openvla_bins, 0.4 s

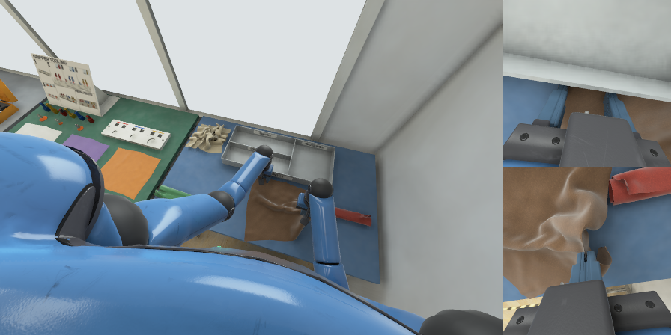R 224 190 813, 0 53 85, 96 25 -15, 2. L 53 57 993, 0 51 86, 96 25 -15, 54. Base. Camera 896, 0 -51 -86

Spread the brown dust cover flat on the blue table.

119 125 146 130 128 128 0 128 128 128 128 128 128 148 128 128 128
